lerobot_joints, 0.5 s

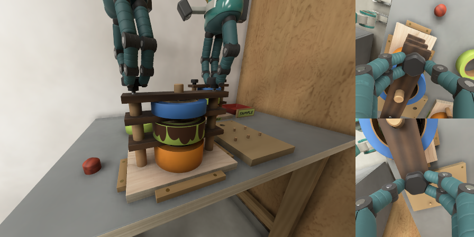R joints 107 82 -68 123 -72 93 -96, 400 -227 1016, 0 0 -100, 95 -31 0, 25, tips 0 -22 145, 12 21 146, -12 20 147. L joints 134 34 -91 94 -63 79 97, 416 -57 1017, 0 0 -100, 97 23 0, 25, tips 0 22 145, 12 -21 147, -12 -21 146. Torso joints 434. Base. Head -25 18. Camera 188 -39 1013, 86 -39 -32, -42 -91 0
{"right_j1.pos": 107.2, "right_j2.pos": 82.2, "right_j3.pos": -67.6, "right_j4.pos": 122.5, "right_j5.pos": -71.7, "right_j6.pos": 93.3, "right_j7.pos": -95.6, "right_grip.pos": 20, "right_thumb_x.pos": 0.0, "right_thumb_y.pos": -21.7, "right_thumb_z.pos": 145.2, "right_index_x.pos": 11.5, "right_index_y.pos": 21.0, "right_index_z.pos": 146.0, "right_middle_x.pos": -11.5, "right_middle_y.pos": 20.3, "right_middle_z.pos": 146.5, "left_j1.pos": 134.4, "left_j2.pos": 34.5, "left_j3.pos": -90.7, "left_j4.pos": 94.1, "left_j5.pos": -63.0, "left_j6.pos": 79.1, "left_j7.pos": 96.5, "left_grip.pos": 20, "left_thumb_x.pos": 0.0, "left_thumb_y.pos": 21.5, "left_thumb_z.pos": 145.1, "left_index_x.pos": 11.5, "left_index_y.pos": -20.8, "left_index_z.pos": 146.6, "left_middle_x.pos": -11.5, "left_middle_y.pos": -20.7, "left_middle_z.pos": 146.4, "t1.pos": 434.0, "forward.pos": 0.0, "left.pos": 0.0, "turn_left.pos": 0.0, "pan.pos": -24.5, "tilt.pos": 18.5}

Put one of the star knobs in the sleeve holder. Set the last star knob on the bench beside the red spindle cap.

{"right_j1.pos": 105.4, "right_j2.pos": 82.0, "right_j3.pos": -63.7, "right_j4.pos": 122.5, "right_j5.pos": -71.7, "right_j6.pos": 95.5, "right_j7.pos": -149.6, "right_grip.pos": 8, "right_thumb_x.pos": 0.0, "right_thumb_y.pos": -7.4, "right_thumb_z.pos": 140.1, "right_index_x.pos": 11.5, "right_index_y.pos": 11.1, "right_index_z.pos": 143.0, "right_middle_x.pos": -11.5, "right_middle_y.pos": 10.3, "right_middle_z.pos": 143.3, "left_j1.pos": 142.0, "left_j2.pos": 34.7, "left_j3.pos": -99.1, "left_j4.pos": 94.4, "left_j5.pos": -55.7, "left_j6.pos": 73.5, "left_j7.pos": 147.4, "left_grip.pos": 8, "left_thumb_x.pos": 0.0, "left_thumb_y.pos": 7.9, "left_thumb_z.pos": 140.3, "left_index_x.pos": 11.5, "left_index_y.pos": -9.9, "left_index_z.pos": 142.9, "left_middle_x.pos": -11.5, "left_middle_y.pos": -9.8, "left_middle_z.pos": 143.4, "t1.pos": 431.7, "forward.pos": 0.0, "left.pos": 0.0, "turn_left.pos": 0.0, "pan.pos": -24.6, "tilt.pos": 18.5}
